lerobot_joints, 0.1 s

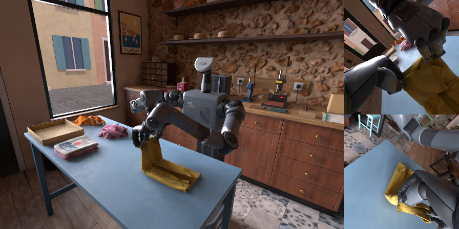R joints 55 57 -34 128 95 -87 -8, 447 -67 157, 0 -18 -98, 9 98 -18, 0, tips 15 39 124, 24 52 125, 6 52 126, -13 48 121. L joints 62 27 -32 89 91 -82 -37, 572 -63 156, 0 -19 -98, 13 97 -19, 0, tips 16 -38 123, 24 -50 125, 6 -51 125, -13 -48 121. Torso joints 536. Base. Camera 1111 549 562, -75 -59 -30, -62 78 2
{"right_j1.pos": 55.5, "right_j2.pos": 57.1, "right_j3.pos": -33.9, "right_j4.pos": 128.0, "right_j5.pos": 94.7, "right_j6.pos": -87.4, "right_j7.pos": -8.2, "right_grip.pos": 0, "right_thumb_x.pos": 15.1, "right_thumb_y.pos": 39.1, "right_thumb_z.pos": 124.4, "right_index_x.pos": 23.9, "right_index_y.pos": 51.5, "right_index_z.pos": 125.3, "right_middle_x.pos": 5.6, "right_middle_y.pos": 52.1, "right_middle_z.pos": 125.8, "right_ring_x.pos": -12.7, "right_ring_y.pos": 48.1, "right_ring_z.pos": 121.2, "left_j1.pos": 61.8, "left_j2.pos": 26.7, "left_j3.pos": -32.0, "left_j4.pos": 88.7, "left_j5.pos": 91.1, "left_j6.pos": -82.0, "left_j7.pos": -36.8, "left_grip.pos": 0, "left_thumb_x.pos": 16.4, "left_thumb_y.pos": -38.4, "left_thumb_z.pos": 123.2, "left_index_x.pos": 23.8, "left_index_y.pos": -50.5, "left_index_z.pos": 124.9, "left_middle_x.pos": 5.6, "left_middle_y.pos": -51.2, "left_middle_z.pos": 125.2, "left_ring_x.pos": -12.6, "left_ring_y.pos": -47.9, "left_ring_z.pos": 120.7, "t1.pos": 536.4, "forward.pos": 0.0, "left.pos": 0.0, "turn_left.pos": 0.0}

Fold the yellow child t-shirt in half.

{"right_j1.pos": 61.5, "right_j2.pos": 51.6, "right_j3.pos": -38.4, "right_j4.pos": 125.8, "right_j5.pos": 92.5, "right_j6.pos": -89.4, "right_j7.pos": -3.3, "right_grip.pos": 0, "right_thumb_x.pos": 22.5, "right_thumb_y.pos": 77.6, "right_thumb_z.pos": 105.0, "right_index_x.pos": 21.8, "right_index_y.pos": 28.7, "right_index_z.pos": 114.0, "right_middle_x.pos": 5.6, "right_middle_y.pos": 39.2, "right_middle_z.pos": 118.7, "right_ring_x.pos": -13.2, "right_ring_y.pos": 47.9, "right_ring_z.pos": 121.2, "left_j1.pos": 58.8, "left_j2.pos": 30.3, "left_j3.pos": -28.1, "left_j4.pos": 91.5, "left_j5.pos": 94.3, "left_j6.pos": -83.8, "left_j7.pos": -38.1, "left_grip.pos": 0, "left_thumb_x.pos": 21.4, "left_thumb_y.pos": -71.9, "left_thumb_z.pos": 106.0, "left_index_x.pos": 21.8, "left_index_y.pos": -29.0, "left_index_z.pos": 114.0, "left_middle_x.pos": 5.6, "left_middle_y.pos": -39.9, "left_middle_z.pos": 118.7, "left_ring_x.pos": -12.2, "left_ring_y.pos": -47.9, "left_ring_z.pos": 120.7, "t1.pos": 536.3, "forward.pos": -0.1, "left.pos": 0.0, "turn_left.pos": 0.0}
